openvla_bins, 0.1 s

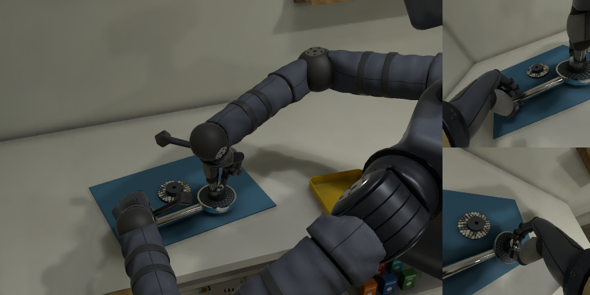R -10 85 1359, -1 81 59, 28 -56 78, 22, tips 14 28 124, 24 66 126, 5 65 126, -10 43 56, -22 42 51. L -151 161 1315, 18 51 84, 46 71 -53, 12, tips 15 -31 124, 22 -58 125, 5 -60 124, -12 -60 121, -28 -56 109. Base. Camera 926, 0 -81 -58

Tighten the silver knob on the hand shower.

128 128 128 128 117 121 69 128 126 128 128 129 128 128 129 128 128 128 128 128 128 128 128 128 128 128 128 128 0 128 128 128 128 128 128 128 128 128 128 128 128 128 128 128 128 128 128
